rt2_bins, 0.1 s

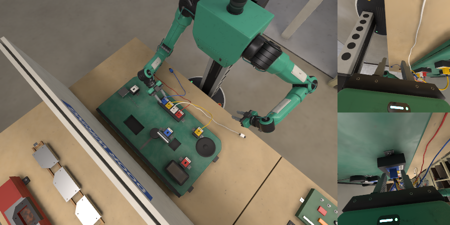R 490 -70 106, -2 75 -67, -100 -2 1, 42. L 229 366 123, -3 -70 -72, 100 -5 0, 42. Base. Camera 788 293 1145, -23 -24 -94, -71 71 0

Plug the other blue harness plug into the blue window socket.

0 128 120 135 128 128 128 158 129 105 128 127 129 127 158 128 128 128
